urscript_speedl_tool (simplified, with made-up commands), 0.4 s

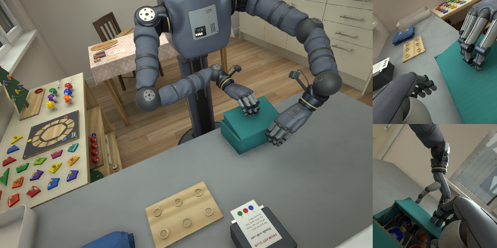R 167 550 661, 28 87 -41, 49 -50 -71, 24, tips 16 29 123, 21 68 125, 4 68 125, -12 63 121, -28 64 110. L 242 577 554, -9 98 19, 90 -1 45, 71, tips 15 -4 124, 21 -90 125, 4 -90 125, -13 -91 122, -27 -91 109. Base. Camera 1410, -12 65 75, 98 17 0

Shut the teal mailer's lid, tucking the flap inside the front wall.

right: speedl(in_tool([-0.001, 0.006, 0.013, 0.24, -0.01, 0.00]), a=5)
right: rq_move(200)
right: set_thumb([-0.001, -0.015, 0.003])
right: set_index([0.001, 0.011, 0.004])
right: set_middle([0.000, 0.006, 0.004])
right: set_ring([0.000, 0.000, 0.000])
right: set_little([0.000, 0.000, 0.000])
left: speedl(in_tool([0.000, 0.000, 0.000, 0.00, 0.00, 0.00]), a=5)
left: rq_move(66)
left: set_thumb([0.000, 0.000, 0.000])
left: set_index([0.000, 0.000, 0.000])
left: set_middle([0.000, 0.000, 0.000])
left: set_ring([0.000, 0.000, 0.000])
left: set_little([0.000, 0.000, 0.000])
set_base([0.000, 0.000, 0.000])
